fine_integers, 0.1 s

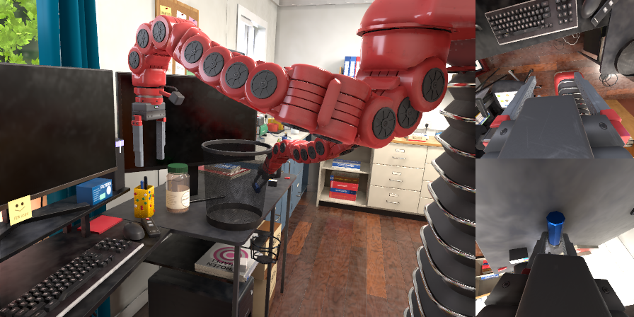R 621 -674 27, 50 -42 -76, 86 39 34, 29. L 655 169 321, 0 0 -100, 0 -100 0, 80. Camera 165 880 514, 33 -92 -22, -94 -35 4
62126,-67354,2666,14372,19678,-631,2939,65473,16869,32146,-31412,-5,25,8000

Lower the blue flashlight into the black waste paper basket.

62064,-67283,2795,14369,19682,-627,2666,65479,16852,32143,-31417,-6,12,8000
